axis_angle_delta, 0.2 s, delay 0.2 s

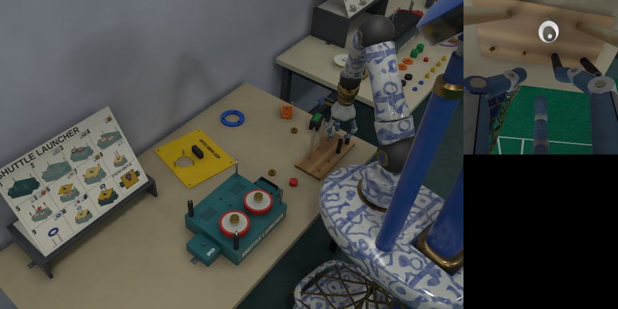R 395 -193 881, -1 1 -100, -19 -98 -1, 42, tips 0 -29 147, 25 14 147, -25 15 146. Base. Camera -353 924 2022, 56 -44 -70, -62 -78 0

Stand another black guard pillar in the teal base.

position: 0.5 -3.2 -2.7; rotation: -0.12 -0.15 -0.98 2.5; gripper: 4.2; thumb: 0.0 0.0 0.0; index: 0.0 0.0 0.0; middle: 0.0 0.0 0.0
base: 0.0 0.0 0.0
